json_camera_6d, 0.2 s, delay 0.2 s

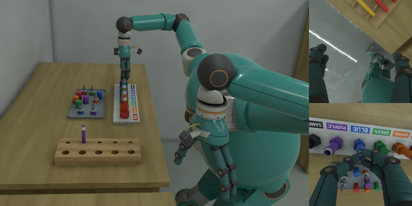R -141 -124 1585, -3 94 33, 26 33 -91, 1, tips 0 -10 145, 12 9 147, -12 8 147. L 105 156 746, -5 91 40, -65 -34 68, 126, tips 0 75 145, 12 -74 147, -12 -74 147. Base. Camera 653, 5 -91 -40
{"right": {"position": [-0.141, -0.124, 1.585], "rotation": [0.966, -0.058, 0.253, 0.258, 0.331, -0.908], "gripper": 0.001, "thumb": [0.000, -0.010, 0.145], "index": [0.012, 0.009, 0.147], "middle": [-0.012, 0.008, 0.147]}, "left": {"position": [0.105, 0.156, 0.746], "rotation": [-0.756, 0.228, -0.614, -0.653, -0.338, 0.678], "gripper": 0.126, "thumb": [0.000, 0.075, 0.145], "index": [0.012, -0.074, 0.147], "middle": [-0.012, -0.074, 0.147]}, "base": [0.000, 0.000, 0.000]}

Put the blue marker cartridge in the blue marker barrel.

{"right": {"position": [-0.143, -0.135, 1.566], "rotation": [0.969, -0.048, 0.244, 0.245, 0.339, -0.908], "gripper": 0.022, "thumb": [0.000, -0.019, 0.145], "index": [0.012, 0.020, 0.146], "middle": [-0.012, 0.020, 0.147]}, "left": {"position": [0.105, 0.156, 0.746], "rotation": [-0.756, 0.228, -0.614, -0.653, -0.338, 0.678], "gripper": 0.126, "thumb": [0.000, 0.075, 0.145], "index": [0.012, -0.074, 0.147], "middle": [-0.012, -0.074, 0.147]}, "base": [0.000, 0.000, 0.000]}
